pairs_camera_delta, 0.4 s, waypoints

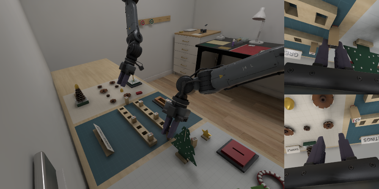R -124 -66 883, -39 91 15, 61 38 -70, 33. L 104 158 605, -35 93 11, 69 34 -64, 19. Base. Camera 505, -7 -85 -52

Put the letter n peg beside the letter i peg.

R: position x=+0 y=+0 z=+0 | L: position x=-4 y=-53 z=-12 rotation rx=+0.5 ry=+5.9 rz=+3.6 grip=-19
